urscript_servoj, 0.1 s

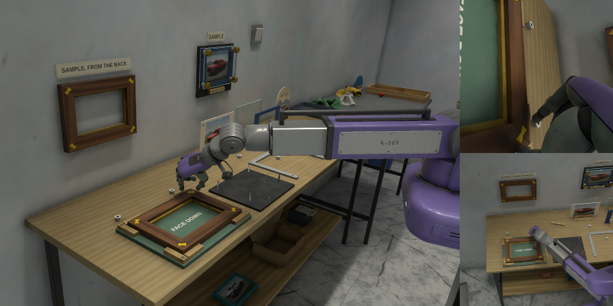R joints -19 85 121 -24 -47 -7, 747 174 49, 19 -43 -88, 89 45 -3, 16, tips 15 23 122, 15 72 123, 6 36 86, -9 32 78, -18 32 70. Torso joints 587. Base. Camera 309 1113 578, 30 -88 -37, -94 -35 6
servoj([-0.3350, 1.4889, 0.121, -0.4111, -0.8196, -0.1275])
rq_move(211)
set_thumb([0.015, 0.023, 0.122])
set_index([0.015, 0.072, 0.123])
set_middle([0.006, 0.036, 0.086])
set_ring([-0.009, 0.032, 0.078])
set_little([-0.018, 0.032, 0.070])
set_torso([0.587])
set_base([0.000, 0.000, 0.0000])

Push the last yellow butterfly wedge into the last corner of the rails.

servoj([-0.3367, 1.4840, 0.124, -0.4300, -0.7645, -0.0951])
set_thumb([0.015, 0.022, 0.122])
set_middle([0.006, 0.036, 0.087])
set_ring([-0.009, 0.031, 0.078])
set_little([-0.018, 0.032, 0.071])
